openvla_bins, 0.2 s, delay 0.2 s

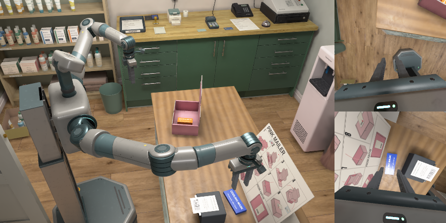R 322 323 1253, 1 77 64, -95 21 -24, 49. L -228 -203 1829, 1 77 64, 41 58 -71, 34. Base. Camera 1192, -1 -77 -63

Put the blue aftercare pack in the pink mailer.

128 150 147 128 126 127 145 128 128 128 128 128 128 69 128 128 128
